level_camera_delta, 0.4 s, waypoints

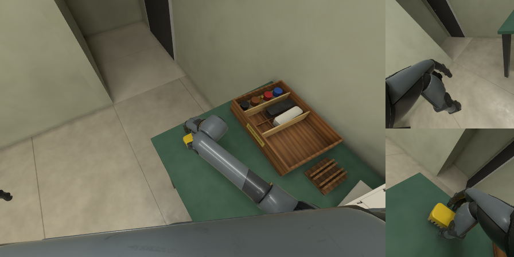R 3 699 392, 1 100 0, -51 1 86, 60, tips 17 8 124, 27 85 125, 6 85 125, -13 40 67. L -524 536 62, -1 100 0, 17 0 -98, 46, tips 16 -4 123, 27 -88 125, 6 -44 75, -13 -40 66. Base. Head -6 58. Camera 744, 0 85 53, 100 0 0

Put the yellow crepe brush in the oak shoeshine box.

R500500500500500500487t500506500i500492500m500492500r500500500 L500500500500500500499t500500500i500500500m500500500r500500499 B500500500 E501500
